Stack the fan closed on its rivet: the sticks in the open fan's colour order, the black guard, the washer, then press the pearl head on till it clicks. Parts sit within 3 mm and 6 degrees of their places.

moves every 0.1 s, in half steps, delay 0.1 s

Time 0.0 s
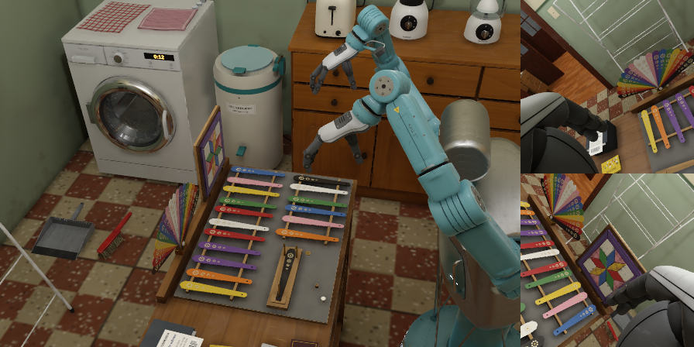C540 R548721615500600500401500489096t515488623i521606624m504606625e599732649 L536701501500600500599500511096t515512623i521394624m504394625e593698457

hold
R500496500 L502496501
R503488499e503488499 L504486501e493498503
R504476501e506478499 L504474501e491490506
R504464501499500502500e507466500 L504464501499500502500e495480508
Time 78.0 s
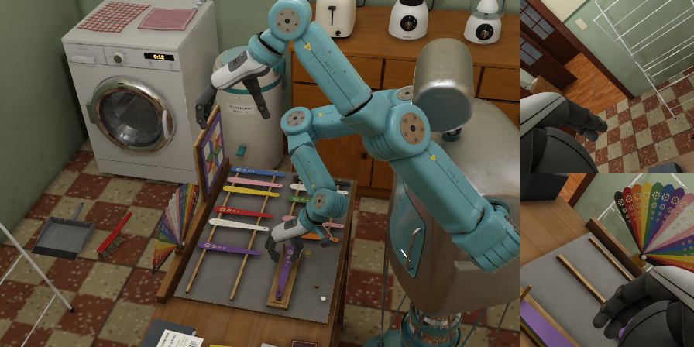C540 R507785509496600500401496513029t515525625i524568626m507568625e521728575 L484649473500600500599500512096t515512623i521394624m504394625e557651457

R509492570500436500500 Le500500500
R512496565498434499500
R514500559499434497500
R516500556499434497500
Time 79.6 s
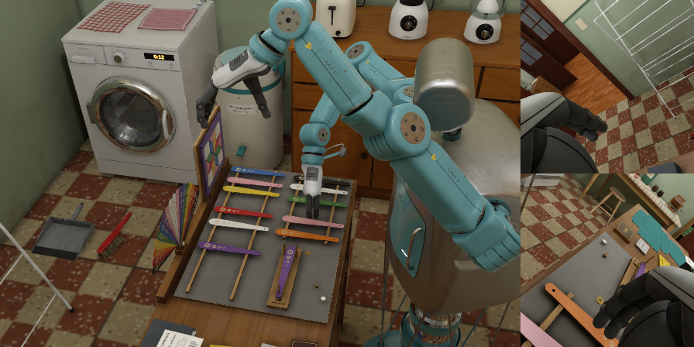C540 R531791556500600496478496402029t515525625i524568626m507568625e571709632 L484649473500600500599500512096t515512623i521394624m504394625e557651457

R502540504e484512495
R501520498
R500508500
hold
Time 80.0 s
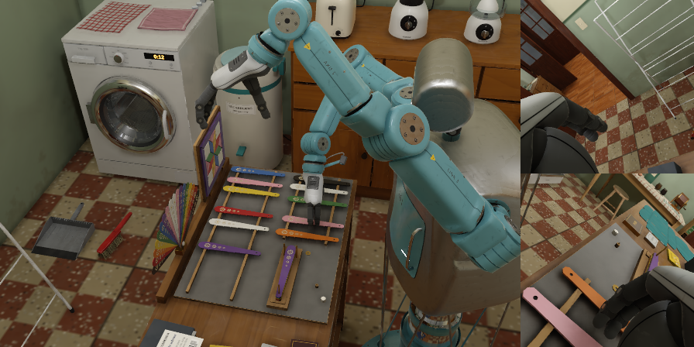C540 R531798557501600496479496402029t515525625i524568626m507568625e568712632 L484649473500600500599500512096t515512623i521394624m504394625e557651457

hold
hold
R501506498
R501512498501498498500
R501516498
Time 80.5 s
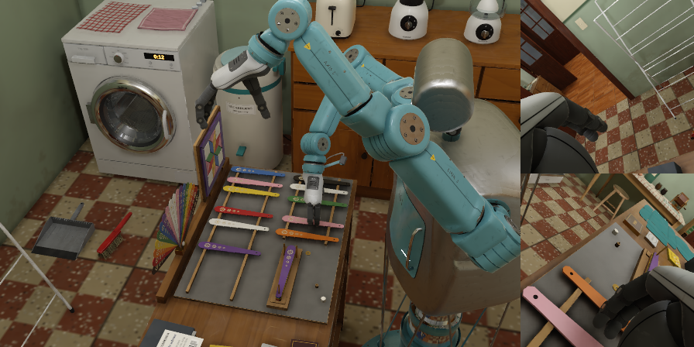C540 R531799557501600496479496402029t515525625i524568626m507568625e568712631 L484649473500600500599500512096t515512623i521394624m504394625e557651457

R500514500
R500512500
R500508500t500505500i500496500m500497500
R500506500t500507500i500494500m500495500
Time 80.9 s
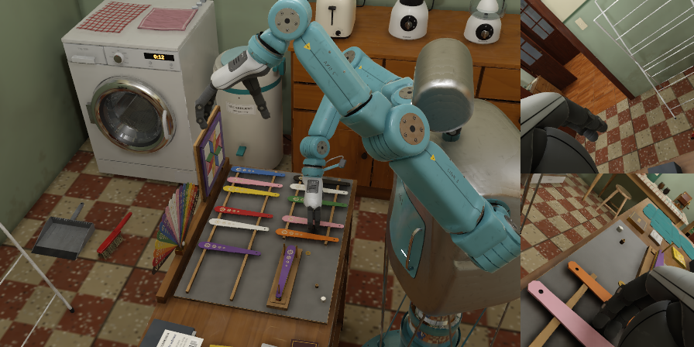C540 R531801557501600497479497402029t515525625i524568626m507568625e566713631 L484649473500600500599500512096t515512623i521394624m504394625e557651457

Ri500494500m500495500
Rt500503500i500498500m500499500
Rt501507498i499497499m500498499
hold
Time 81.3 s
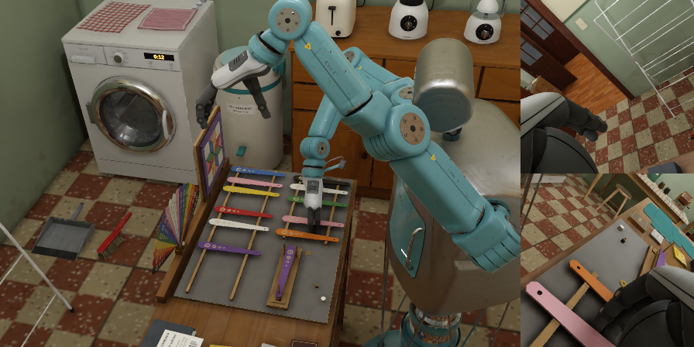C540 R531802557501600497479497402020t515529625i524563626m507564625e566713630 L484649473500600500599500512096t515512623i521394624m504394625e557651457

R500498500t501508498m499497499
R500482500i500497499
R499460497
R497432493t500506499
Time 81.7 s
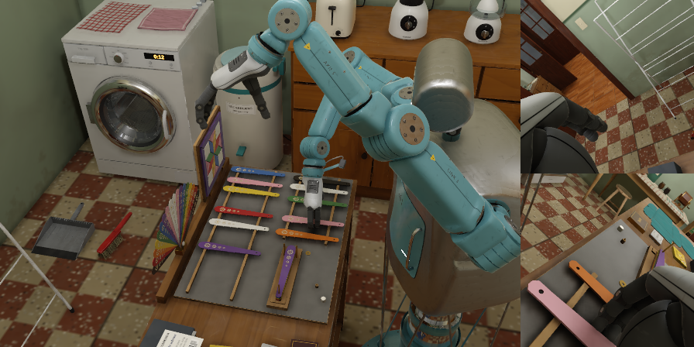C540 R531801557501600497480497402018t515530625i524563625m506564625e566712631 L484649473500600500599500512096t515512623i521394624m504394625e557651457

R488416485500502500500
R468424462500512500500
R447446439500524500500
R445472435502538501500
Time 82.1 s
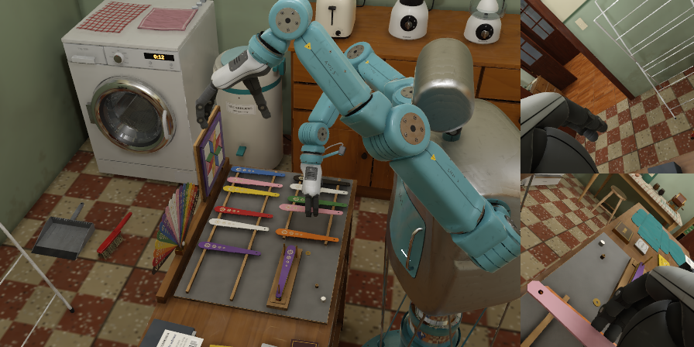C540 R528786553501600497476497403018t515530625i524563625m506564625e569710632 L484649473500600500599500512096t515512623i521394624m504394625e557651457

R454490443502550501500
R464498450502558501500
R466500449501564503500
R467500448501566503500
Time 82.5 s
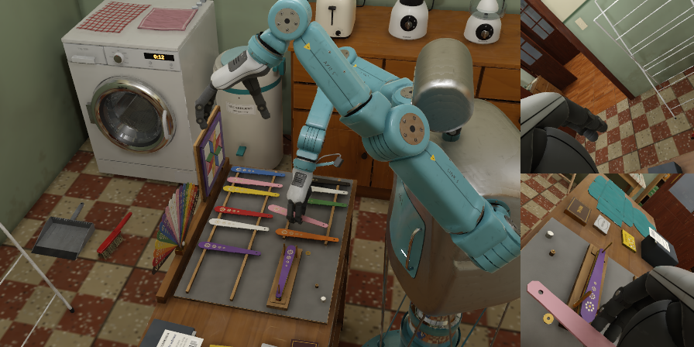C540 R518782541500600499446499416018t515530625i524563625m506564625e556711626 L484649473500600500599500512096t515512623i521394624m504394625e557651457

R469500446501568503500
R471500445501570503500
R477500444501570503500e417542407
R481500442501568503500e418540391
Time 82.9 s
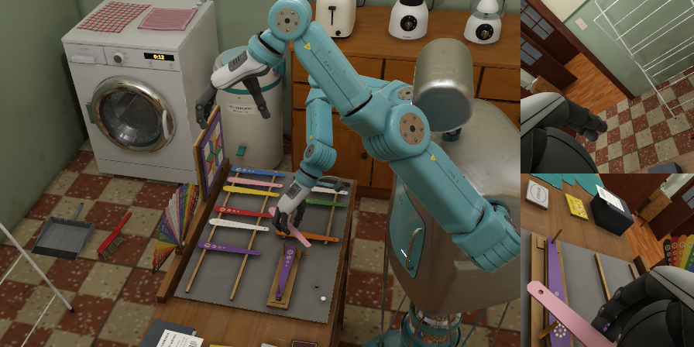C540 R511782530498600500413498450018t515530625i524563625m506564625e541719614 L484649473500600500599500512096t515512623i521394624m504394625e557651457

R484500437503568502500e427542375
R487502432503566502500e440544362
R492502425503564502500e455542358
R496502430503550502500
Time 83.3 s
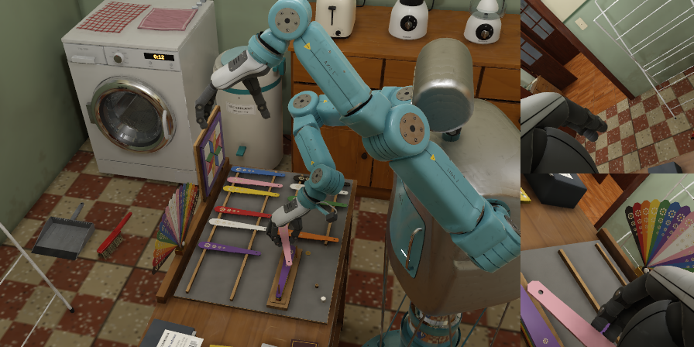C540 R507782517497600502400497497018t515530625i524563625m506564625e526728589 L484649473500600500599500512096t515512623i521394624m504394625e557651457

R497504446502528501500
R499506468500510500500
R499504487
hold
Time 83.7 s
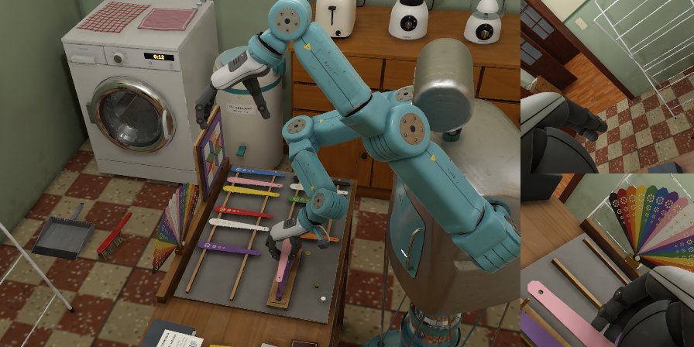C540 R507783505497600504402497521018t515530625i524563625m506564625e522733570 L484649473500600500599500512096t515512623i521394624m504394625e557651457

R499500497
hold
R500500500
Rt499506498
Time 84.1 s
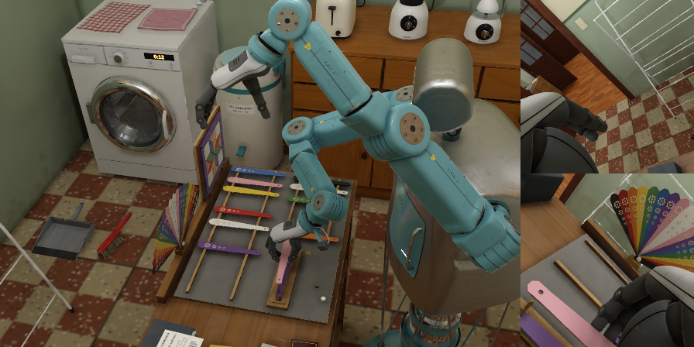C540 R506783505497600504402496521018t515530625i524563625m506564625e522734570 L484649473500600500599500512096t515512623i521394624m504394625e557651457

R500502500500502500500
R500512500500504500500
R500520500500506500500
R502522501
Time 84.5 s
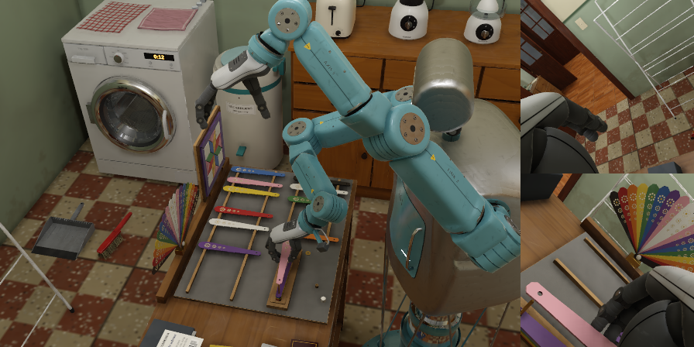C540 R506784505497600504403496523018t514530624i524562625m506564625e522734570 L484649473500600500599500512096t515512623i521394624m504394625e557651457

R502516501
R500508500
hold
hold
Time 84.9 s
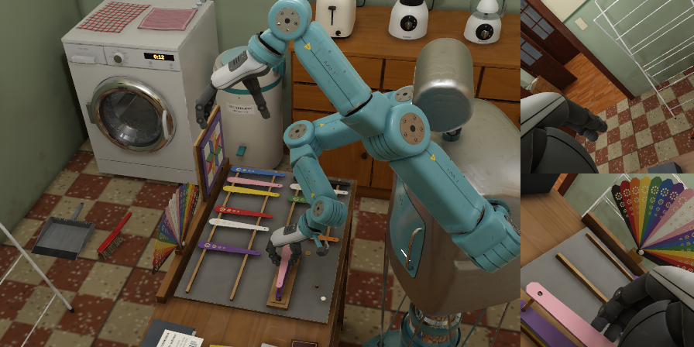C540 R507787505497600504403496524018t514530624i524562625m506564625e523736569 L484649473500600500599500512096t515512623i521394624m504394625e557651457

R501502498500502500500t501505499
R501502498500506500500
hold
hold
R498504499
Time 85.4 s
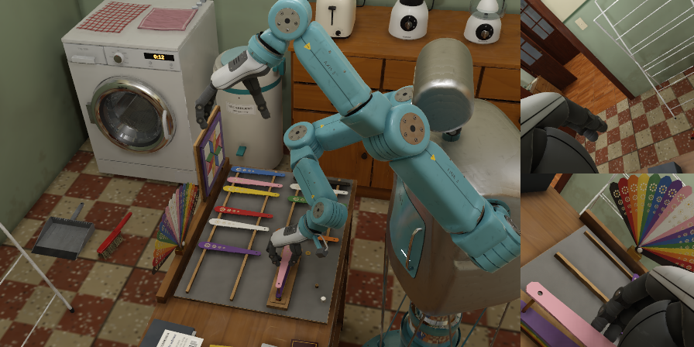C540 R507787505497600504404496527018t514530624i524562625m506564625e523737568 L484649473500600500599500512096t515512623i521394624m504394625e557651457

R498506499
R500508500
R500506500
R500504500
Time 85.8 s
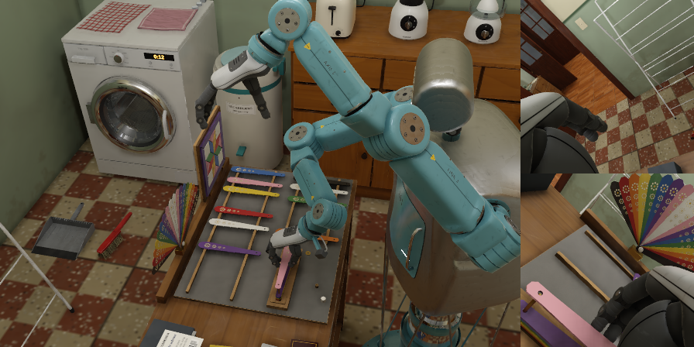C540 R506788505497600504404496527018t514530624i524562625m506564625e523737568 L484649473500600500599500512096t515512623i521394624m504394625e557651457

hold
hold
hold
R502500501
hold
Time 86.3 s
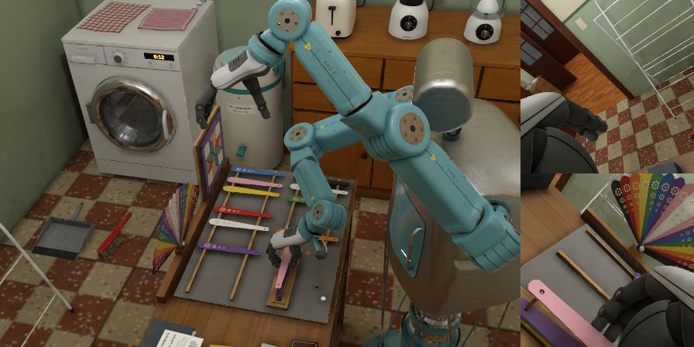C540 R507789505497600504404496527018t514530624i524562625m506564625e523737568 L484649473500600500599500512096t515512623i521394624m504394625e557651457

hold
hold
hold
R499500502
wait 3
R500506500t502506499m500497499
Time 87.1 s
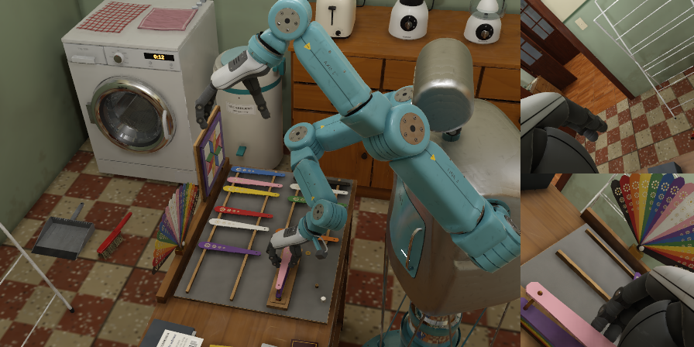C540 R507789505497600504404496527018t514530624i524562625m506564625e524737569 L484649473500600500599500512096t515512623i521394624m504394625e557651457

R500514500
R500520500499500502500e502502501
R500522500
R500522500497500501500
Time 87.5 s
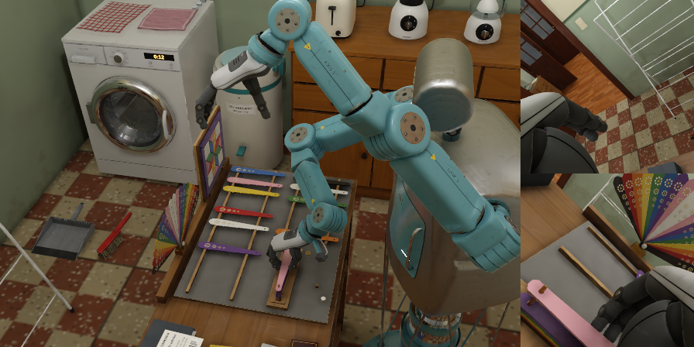C540 R507792505497600504404496527018t515530625i524562625m506564625e524738568 L484649473500600500599500512096t515512623i521394624m504394625e557651457

R502524501
R500520500
R500514500t500504499i499498500
R500506500t500501500i500499500m500499500
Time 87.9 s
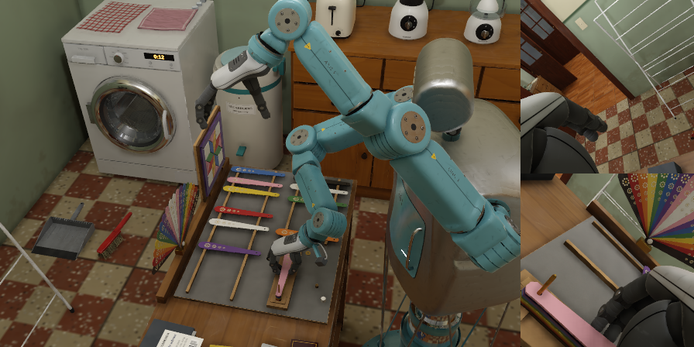C540 R507796505497600503404496527018t515530625i524562625m506564625e525740569 L484649473500600500599500512096t515512623i521394624m504394625e557651458

Rt500499500i500501500m500501500
Rt500499500m500502500
Rt500498500i500502500m500502500
Rt500498500i500503500m500503500
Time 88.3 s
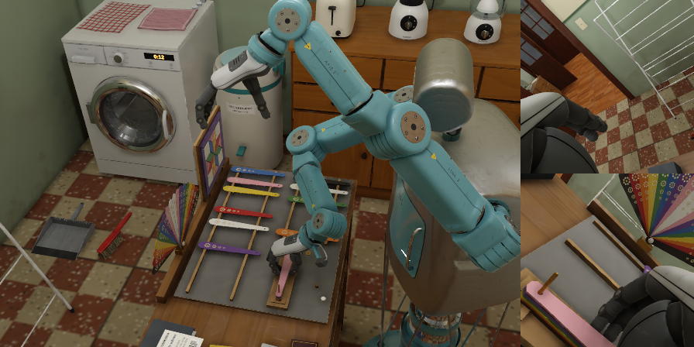C540 R507797505497600503404496527021t515529625i524563625m506565625e525740569 L484649473500600500599500512096t515512623i521394624m504394625e557651458

Rt500496500i500504500m500503500
hold
Rt501498500
Ri500501500
R500498500t501500500
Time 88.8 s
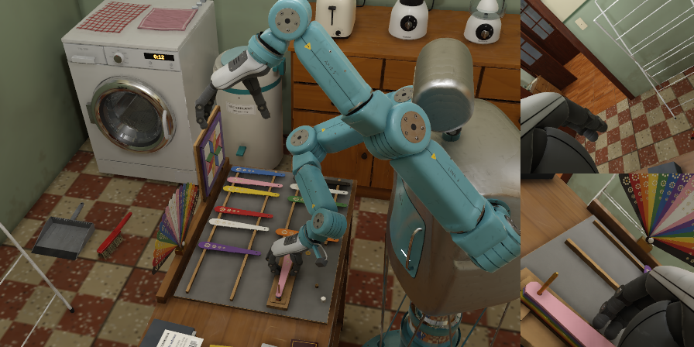C540 R507797505497600503404496527028t515525625i524568625m506568625e525740569 L484649473500600500599500512096t515512623i521394624m504394625e557651458

R500482500
R499462502
R491440513
R480432530e487458534
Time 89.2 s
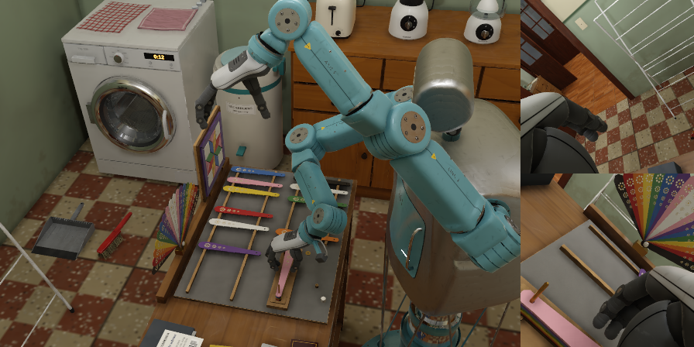C540 R506791505497600503404496527029t515525625i524568625m506568625e524739569 L484649473500600500599500512096t515512623i521394624m504394625e557651458

R462450561e495456566 Le496502495
R446478586500496500500e509462595
R443496594500474500500e527462619
R447498585498450499500e542454628
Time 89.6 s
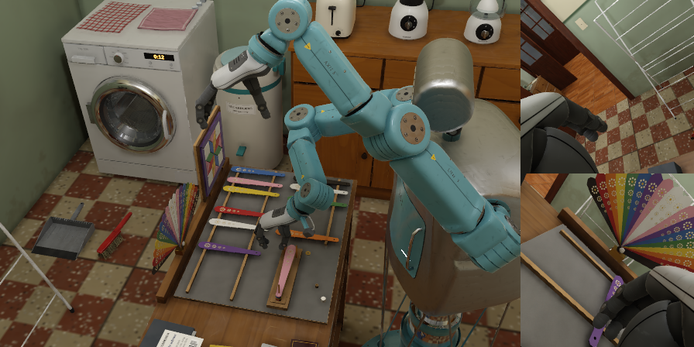C540 R498783519497600503403496524029t515525625i524568625m506568625e524731582 L484649473500600500599500512096t515512623i521394624m504394625e557651457

R457498572498438499500
R464498562498436499500
R467500555498434499500
R469502551498432499500
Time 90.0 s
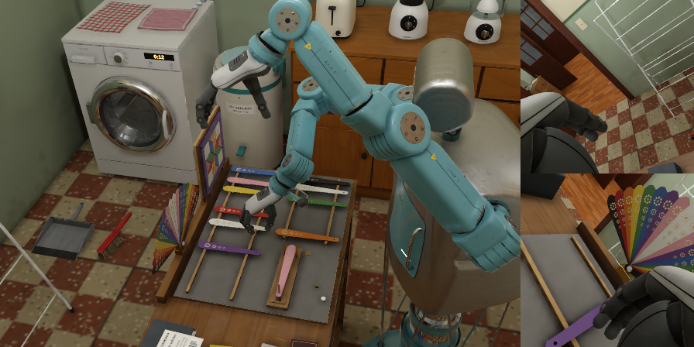C540 R489783534497600501402497480029t515525625i524568625m506568625e534722606 L484649473500600500599500512096t515512623i521394624m504394625e557651457

R470500550498432499500
R471500548498434499500e525460531
R473498542497442501500e509460515
R473498537497448501500e501472506
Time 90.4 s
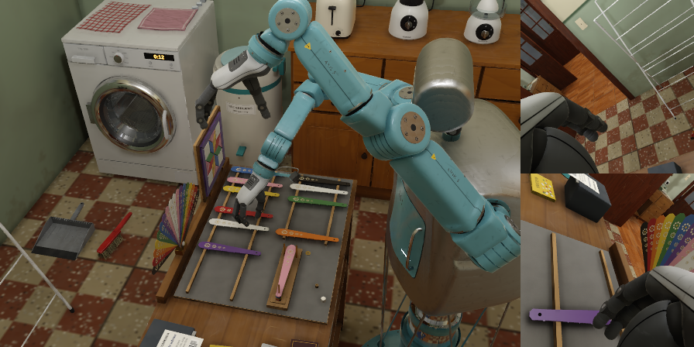C540 R483783545499600499422498437029t515525625i524568625m506568625e542715617 L484649473500600500599500512096t515512623i521394624m504394625e557651457

R476502537498452499500e497490498
R476512537500452500500e494514494
R477518535500450500500e492538487
R480534530498448499500e484550477
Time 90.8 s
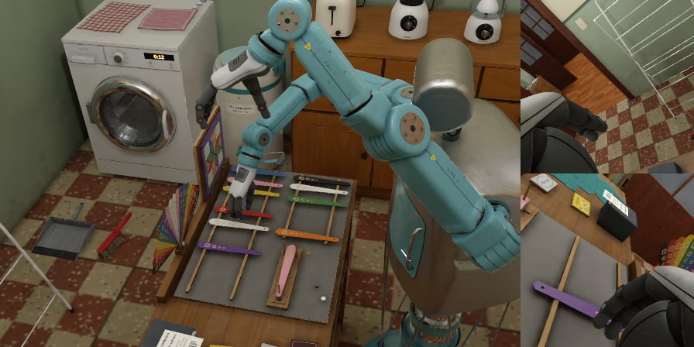C540 R478784553499600498448498415029t515525625i524568625m506568625e542712617 L484649473500600500599500512096t515512623i521394624m504394625e557651457

R485554523498446499500
R490560515499456502500
R496550507499478502500
R501532503500494500500
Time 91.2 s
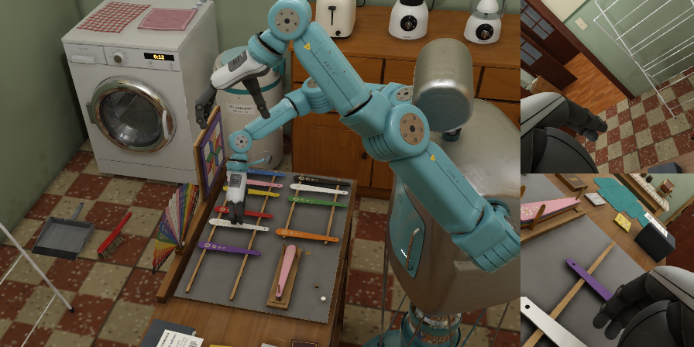C540 R475795557501600496478496402029t515525625i524568625m506568625e538723610 L484649473500600500599500512096t515512623i521394624m504394625e557651457

R500514500
R500504500
R500502500
hold
hold
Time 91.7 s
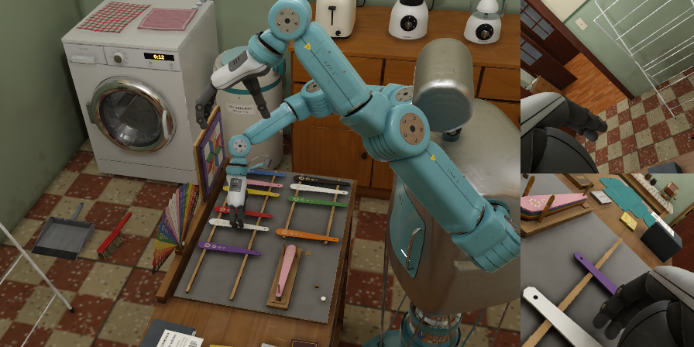C540 R475798557501600496479496402029t515525625i524568625m506568625e537725609 L484649473500600500599500512096t515512623i521394624m504394625e557651457

R501506498
R499514497
R499518497
R501516498
R500512500
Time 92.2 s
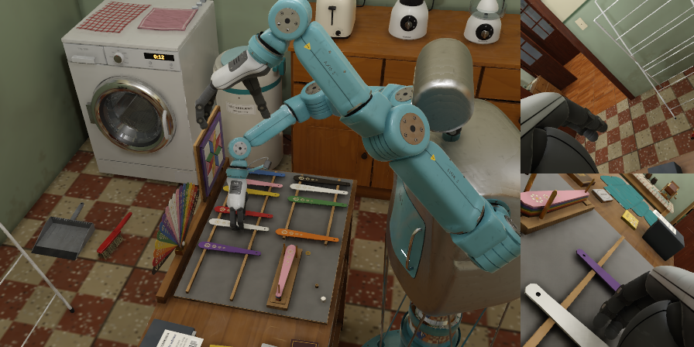C540 R475800557501600496479496402029t515525625i524568625m506568625e537727608 L484649473500600500599500512096t515512623i521394624m504394625e557651457

R500508500t500505500i500497500m500497500
R500504500t500507500i500495500m500495500
Rt500507500i500495500m500495500
Rt500502499m500498500
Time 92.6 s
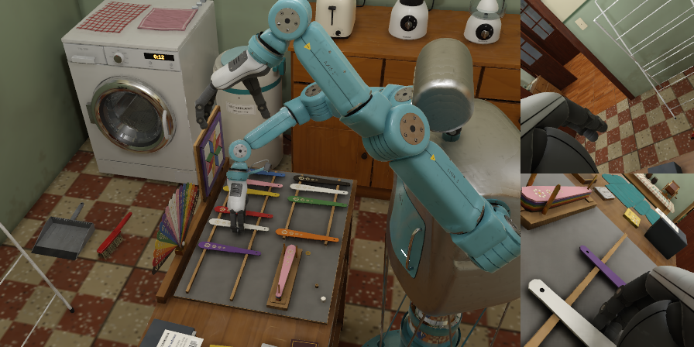C540 R475802557501600496479496402022t516529625i524565625m506566625e537728607 L484649473500600500599500512096t515512623i521394624m504394625e557651457

Rt500505498m500499499
Ri499499499
R500498500t500506499i499498499m500498499
R500480500m500497499
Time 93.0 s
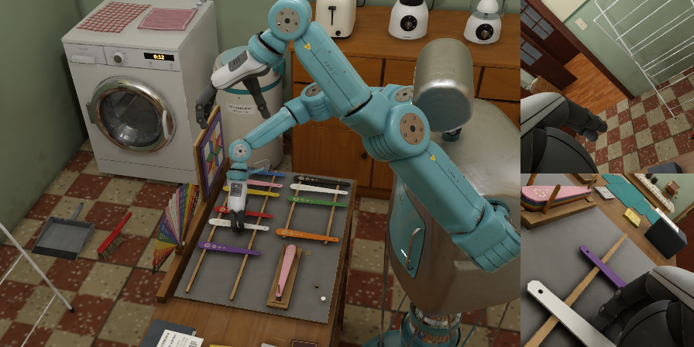C540 R475802557501600496479496402019t515531624i524564626m506565625e537728607 L484649473500600500599500512096t515512623i521394624m504394625e557651457

R500458500t500504499
R503432495
R511416483500502500500e506454523
R527424455500510500500e510452525
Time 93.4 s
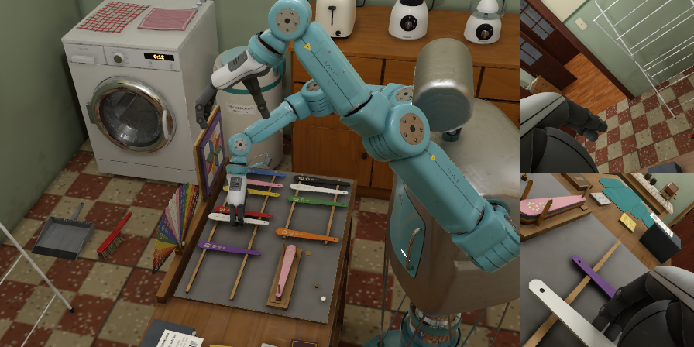C540 R475794556501600496479496402018t515531624i524564625m506564625e538724610 L484649473500600500599500512096t515512623i521394624m504394625e557651457

R543446430501522498500
R544472429503534499500
R537490443502544501500
R532500452500548500500
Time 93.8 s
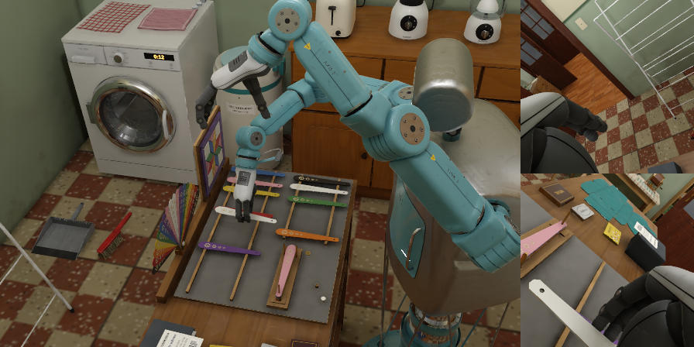C540 R482782544500600498465498406018t515531624i524564625m506564625e540715614 L484649473500600500599500512096t515512623i521394624m504394625e557651457

R530500455500550500500
R528500454499552502500
R528500454501558503500
R529500452502564501500
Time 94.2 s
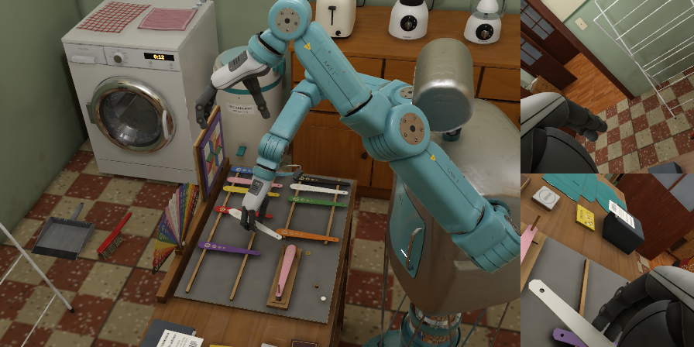C540 R489782535499600499435498424018t515531624i524564625m506564625e540714614 L484649473500600500599500512096t515512623i521394624m504394625e557651457

R529500449501570503500
R527500448501570503500
R529498445501570503500
R532498444501570503500e448540394
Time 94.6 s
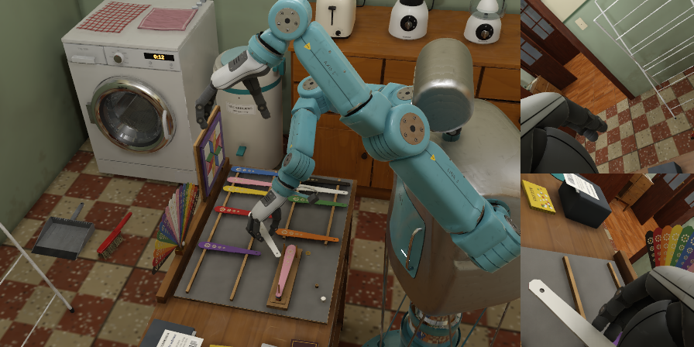C540 R495782524497600501407498463018t515531624i524564625m506564625e533723605 L484649473500600500599500512096t515512623i521394624m504394625e557651457

R537500440503568502500
R540502435503564502500
R537502440502548501500
R529506457502528501500
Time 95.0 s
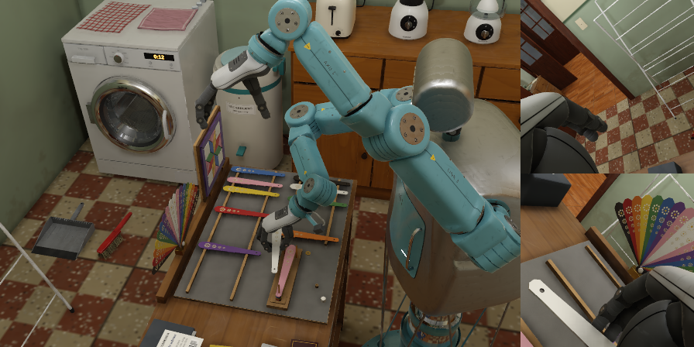C540 R502782511497600503401496510018t515531624i524564625m506564625e524732581 L484649473500600500599500512096t515512623i521394624m504394625e557651457

R516506475503512499500
R508504488
R502502497
hold
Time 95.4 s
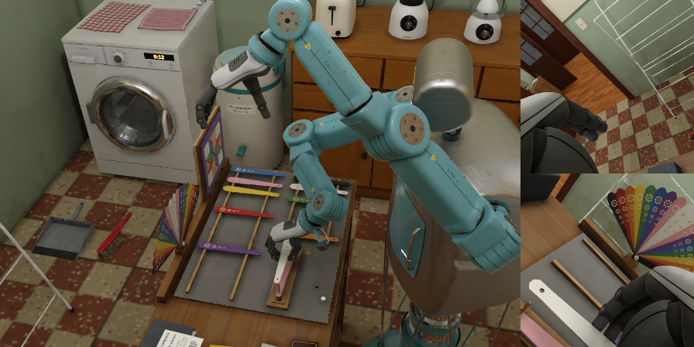C540 R506783505497600504403496523018t515531624i524564625m506564625e523736569 L484649473500600500599500512096t515512623i521394624m504394625e557651457

hold
R500502500
R500512500500498500500
R502520501500496500500
R502520501e502502504
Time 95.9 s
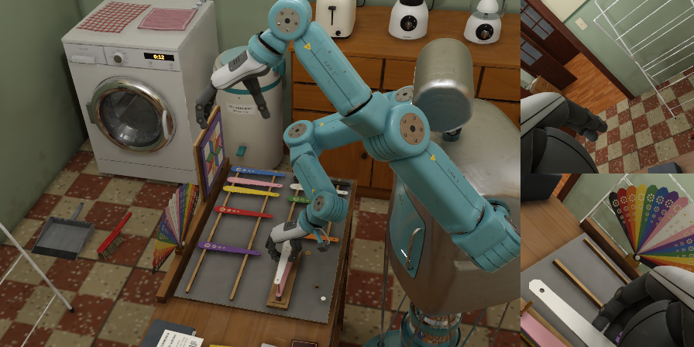C540 R507784505497600504403496522018t515531624i524564625m506564625e523736569 L484649473500600500599500512096t515512623i521394624m504394625e557651457

R500516500
hold
R500504500
hold
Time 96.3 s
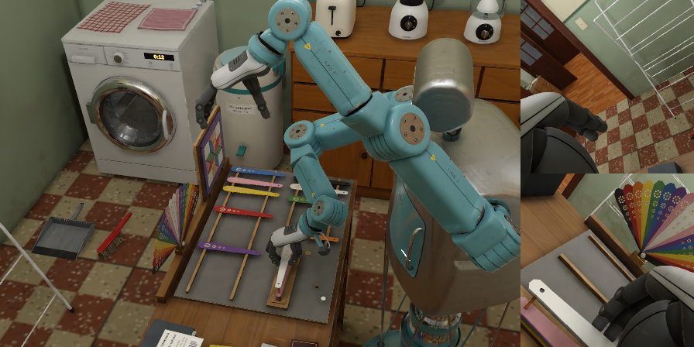C540 R507787505497600505402496521018t515531624i524564625m506564625e523737570 L484649473500600500599500512096t515512623i521394624m504394625e557651457

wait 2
R500502500
R500504500
R500506500
R500506500
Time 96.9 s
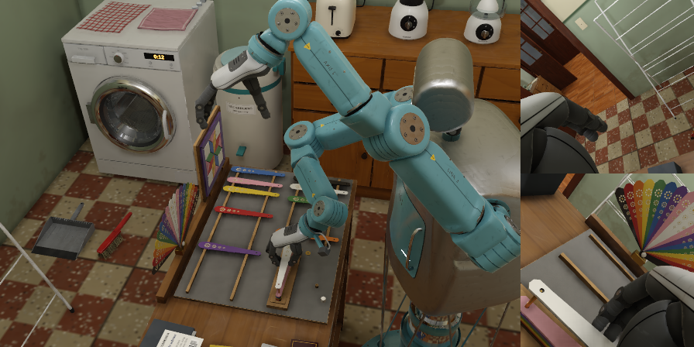C540 R507788505497600504402496521018t515531624i524564625m506564625e524737570 L484649473500600500599500512096t515512623i521394624m504394625e557651457

hold
R500502500
hold
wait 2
R501506498
